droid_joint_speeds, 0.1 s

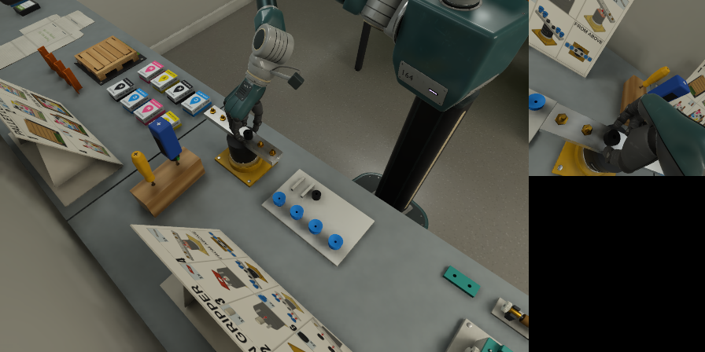R joints 122 62 -126 129 -118 60 -108, 481 -176 150, -1 -1 -100, 100 6 -1, 18, tips 15 24 124, 15 70 126, 7 44 74, -10 40 66, -22 39 60. Torso joints 639. Base. Camera 731 334 765, -28 -50 -82, -83 56 -6

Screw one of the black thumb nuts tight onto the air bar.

[-0.01, 0.17, -0.01, -0.40, 1.24, -0.72, -2.39, 0.81, 0.000, 0.000, 0.000, 0.000, 0.000, 0.000, 0.000, 0.000, 0.000, 0.000, 0.000, 0.000, 0.000, 0.000, 0.000, 0.000, 0.000, 0.000, 0.00]
